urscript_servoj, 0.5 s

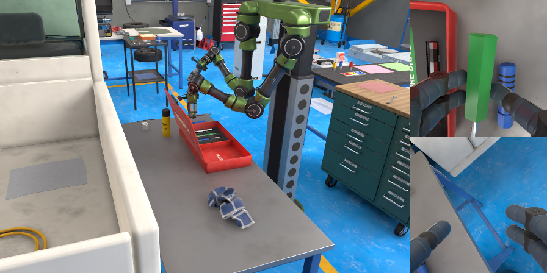R joints 68 -8 139 75 -108 89, 361 -444 1038, 63 -13 -76, -53 -80 -30, 56, tips 0 -38 145, 12 36 147, -12 36 147. L joints -34 19 97 34 -92 127, 481 -126 919, 4 -1 -100, -9 -100 1, 20, tips 0 19 145, 12 -19 146, -12 -18 147. Torso joints 625. Base. Camera 1187 1628 1703, -37 -82 -44, -91 41 2
servoj([1.1902, -0.1366, 2.4259, 1.3133, -1.8906, 1.5602]) # right
rq_move(141) # right
set_thumb([0.000, -0.038, 0.145]) # right
set_index([0.012, 0.036, 0.147]) # right
set_middle([-0.012, 0.036, 0.147]) # right
servoj([-0.6009, 0.3320, 1.6972, 0.5849, -1.5978, 2.2176]) # left
rq_move(215) # left
set_thumb([0.000, 0.019, 0.145]) # left
set_index([0.012, -0.019, 0.146]) # left
set_middle([-0.012, -0.018, 0.147]) # left
set_torso([0.625])
set_base([0.000, 0.000, 0.0000])

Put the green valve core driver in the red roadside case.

servoj([1.1903, -0.1358, 2.4246, 1.3127, -1.8905, 1.5598]) # right
set_thumb([0.000, -0.037, 0.146]) # right
servoj([-0.4026, 0.1748, 1.8281, 0.6259, -1.6403, 2.0556]) # left
rq_move(245) # left
set_thumb([0.000, 0.009, 0.141]) # left
set_index([0.012, -0.010, 0.144]) # left
set_middle([-0.012, -0.009, 0.144]) # left
set_base([0.000, 0.000, -0.0002])
